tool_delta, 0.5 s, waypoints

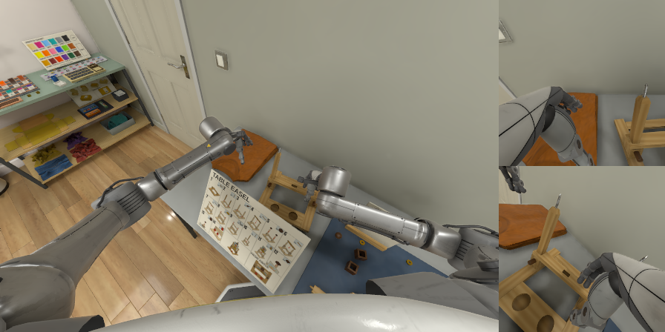R 235 660 384, -14 99 -9, 31 13 94, 49, tips 13 17 134, 25 83 136, 7 83 136, -11 43 70. L -12 610 562, 38 91 -15, -20 -8 -98, 104, tips 9 10 133, 25 -112 135, 6 -113 135, -11 -113 131. Base. Camera 825, 0 79 62, 100 0 0

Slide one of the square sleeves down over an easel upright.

R345371537500519482499t500502500i500500500m500500500r500500500 L499500500 B500500500
